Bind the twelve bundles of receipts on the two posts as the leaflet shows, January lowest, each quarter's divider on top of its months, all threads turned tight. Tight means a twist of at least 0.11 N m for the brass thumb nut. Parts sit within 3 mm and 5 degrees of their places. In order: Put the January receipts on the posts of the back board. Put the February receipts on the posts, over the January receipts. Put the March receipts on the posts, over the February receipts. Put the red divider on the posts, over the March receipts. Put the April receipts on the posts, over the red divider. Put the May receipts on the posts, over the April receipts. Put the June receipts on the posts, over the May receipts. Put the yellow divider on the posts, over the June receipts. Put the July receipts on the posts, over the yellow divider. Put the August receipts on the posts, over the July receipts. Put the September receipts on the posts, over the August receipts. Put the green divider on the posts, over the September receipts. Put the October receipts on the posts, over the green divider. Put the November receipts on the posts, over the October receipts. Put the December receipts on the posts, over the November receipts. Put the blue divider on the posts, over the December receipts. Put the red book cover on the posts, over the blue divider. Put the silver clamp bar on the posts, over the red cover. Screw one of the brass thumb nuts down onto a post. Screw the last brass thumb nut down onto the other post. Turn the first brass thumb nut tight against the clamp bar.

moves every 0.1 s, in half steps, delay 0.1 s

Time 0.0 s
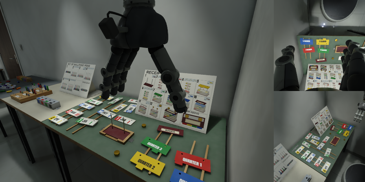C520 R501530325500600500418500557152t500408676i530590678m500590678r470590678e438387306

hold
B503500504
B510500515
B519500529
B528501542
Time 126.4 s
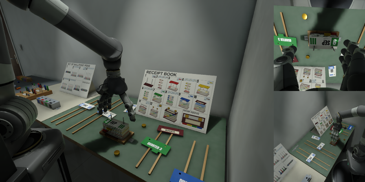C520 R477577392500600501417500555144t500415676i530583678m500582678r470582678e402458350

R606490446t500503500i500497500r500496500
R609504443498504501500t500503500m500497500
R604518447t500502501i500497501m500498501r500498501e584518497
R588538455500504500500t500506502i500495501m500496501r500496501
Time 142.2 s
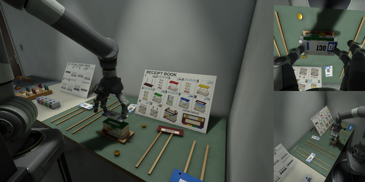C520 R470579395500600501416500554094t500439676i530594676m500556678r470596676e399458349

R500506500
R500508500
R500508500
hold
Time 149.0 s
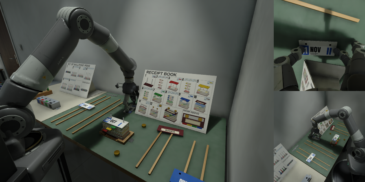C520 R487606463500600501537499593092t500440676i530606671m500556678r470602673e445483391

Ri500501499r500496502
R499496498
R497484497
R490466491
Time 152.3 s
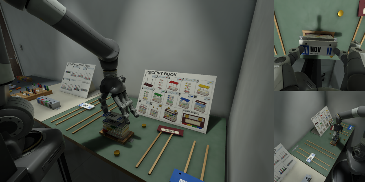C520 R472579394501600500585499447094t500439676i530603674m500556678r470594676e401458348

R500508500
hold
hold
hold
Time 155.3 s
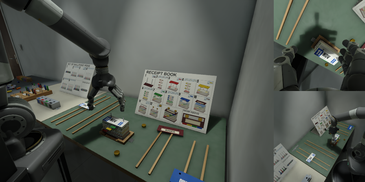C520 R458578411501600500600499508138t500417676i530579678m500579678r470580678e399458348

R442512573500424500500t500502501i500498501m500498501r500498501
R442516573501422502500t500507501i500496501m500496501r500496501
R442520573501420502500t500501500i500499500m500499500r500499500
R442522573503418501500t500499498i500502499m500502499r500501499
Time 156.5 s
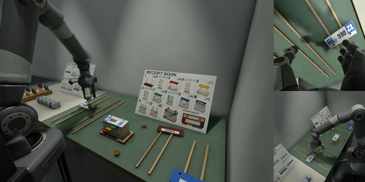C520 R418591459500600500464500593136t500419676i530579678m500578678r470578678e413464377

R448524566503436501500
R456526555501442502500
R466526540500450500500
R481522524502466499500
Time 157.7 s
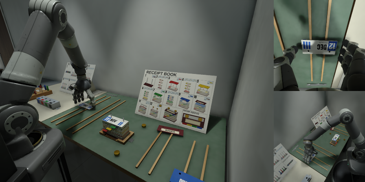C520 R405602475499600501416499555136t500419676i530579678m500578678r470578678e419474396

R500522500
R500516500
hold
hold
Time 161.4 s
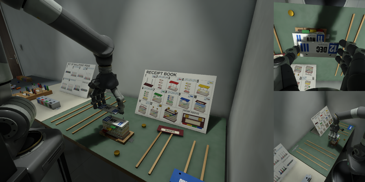C520 R465576401499600502416498554121t500425676i530569678m500569678r470569678e397458349

R527520469
R512518487
R505512496
R500506500
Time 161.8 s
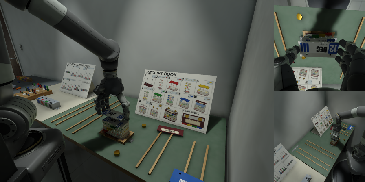C520 R470580395499600501416498555121t500425676i530569678m500569678r470569678e401458349

hold
R500500500
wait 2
R500502500499500498500
R500504500
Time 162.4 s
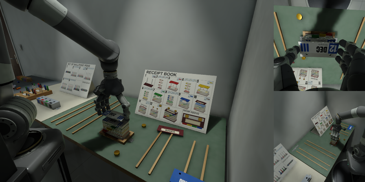C520 R470580395499600501416499555121t500425676i530569678m500569678r470569678e401458349

R500506500
R500508500
R500508500
R500508500
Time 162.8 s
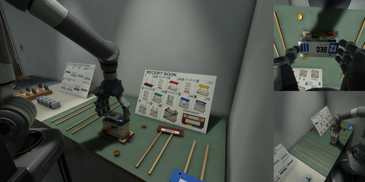C520 R470582395500600500416500555121t500425676i530569678m500569678r470569678e402458350

R500508500
R500506500
hold
hold
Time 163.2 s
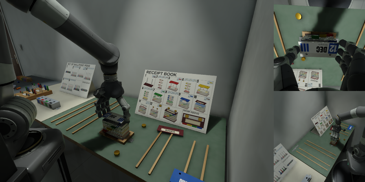C520 R470584395500600500416500555121t500425676i530569678m500569678r470569678e403458350

R500500500
hold
R500502500
R500510500
R500516500
R500516500
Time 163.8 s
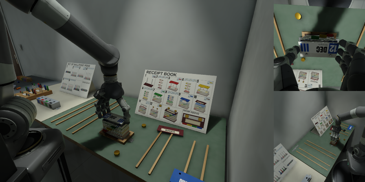C520 R470585395500600500416500555121t500425676i530569678m500569678r470569678e403458350

R500514500
hold
hold
hold
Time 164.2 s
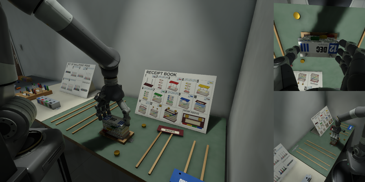C520 R470587395500600500416500555121t500425676i530569678m500569678r470568678e405458351

Rt500504500i500498500m500498500r500498500
R500498500t500501500i500500501m500500501r500500501
Rt500499500i500502500m500502500r500502500
R500496500i500501500m500500501r500500501
R500484500t500499501i500501500m500501500r500501500
R501472497t500498501i500502500m500502500r500502500
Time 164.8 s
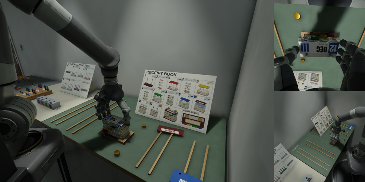C520 R470587395500600500416500555124t500423676i530570678m500571678r470570678e405458351

R510462488t500494500i500508500m500508500r500509500
R525456476t500496500
R544462458
R561474441
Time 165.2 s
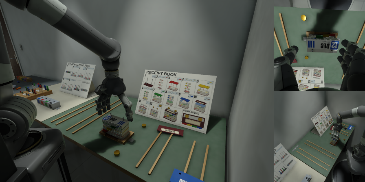C520 R474578391500600501416500554135t500419676i530577678m500578678r470578678e401458349

R574490428
R579502420
R581514419
R582522421500500500500
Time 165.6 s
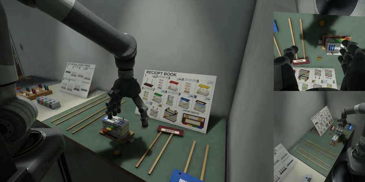C520 R491576375499600501416499554136t500419676i530578678m500578678r470579678e407458349

R582528421e572514493
R579530420
R580534417
R580534422
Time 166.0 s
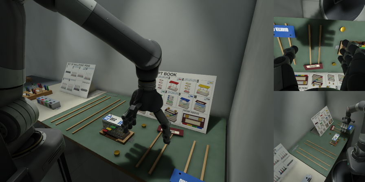C520 R509582357499600501416498554136t500419676i530578678m500578678r470579678e424462348

R581534423
R581534423
R579536424
R572536429
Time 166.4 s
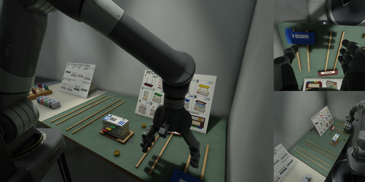C520 R527590339498600501416498554136t500419676i530578678m500578678r470579678e442469344

R560534442499500498500
R546532457
R528526477
R511516490
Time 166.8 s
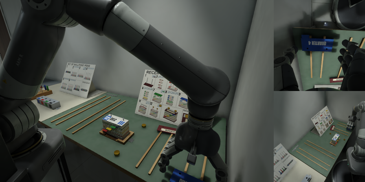C520 R539598327498600501416498554136t500419676i530578678m500578678r470579678e456478339

R504506499
R501502502
hold
hold
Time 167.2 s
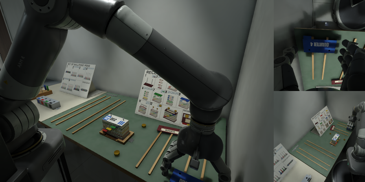C520 R540600326499600501416498554136t500419676i530578678m500578678r470579678e457479339

hold
hold
R500506500
R499516503
R499524503
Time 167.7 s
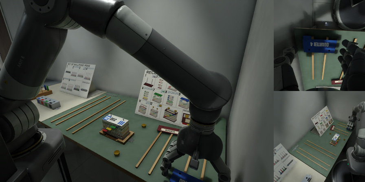C520 R540600326499600501416499554136t500419676i530578678m500578678r470579678e457479339

R501528502
R501524502
R500516500
R500508500
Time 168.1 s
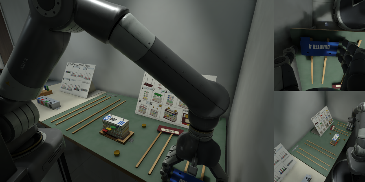C520 R540606327499600501416498554136t500419676i530578678m500578678r470579678e460481338

hold
hold
Rt500504500i500496500m500497500r500497500
Rt500512500i500488500m500489500r500489500
Ri500488500m500489500r500489500
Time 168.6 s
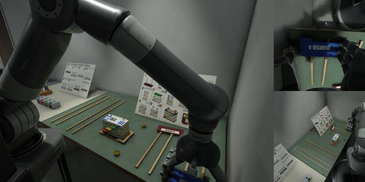C520 R540607327499600501416499554135t500419676i530577678m500578678r470578678e460481338

Rt500509500i500495500m500491500r500490500
Rt500496500m500501500r500501500
Rt500499501i500499500m500500501r500501500
Rt500503501i500497500m500499500r500500501
Rt500506501i500495501m500495500r500496500
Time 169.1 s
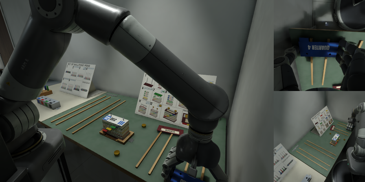C520 R540607327499600501416499554123t500424676i530569678m500570679r470570678e460481338

Rt500506501i500495501
Ri500494501r500496500
Rt500506500m500496500
R500498500i500495500
R498488501
R495474504
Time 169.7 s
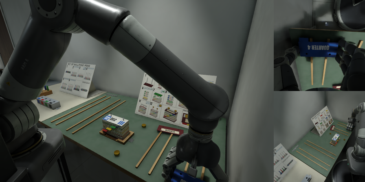C520 R540606327499600501416499554120t500424676i530567678m500568678r470568678e460481338

R483460517
R469450531
R451446548
R437448561
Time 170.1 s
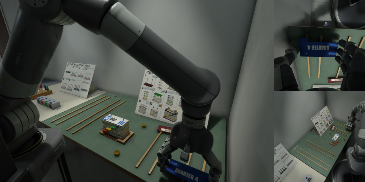C520 R535597332499600501416499554121t500424676i530567678m500568678r470568678e454476340

R426454572
R421458576
R421458576
R421460576501502502500
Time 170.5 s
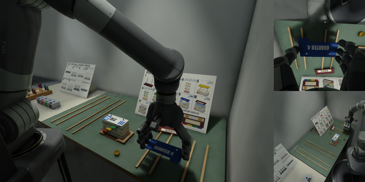C520 R519587348500600501416500554120t500424676i530567678m500568678r470568678e437466346

R420464578
R418470579
R419478581
R417488582
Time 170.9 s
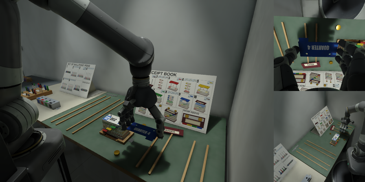C520 R501579365500600501417500555120t500424676i530567678m500568678r470568678e419460349

R417494582501500502500
R417498582
R420500578
R428504571
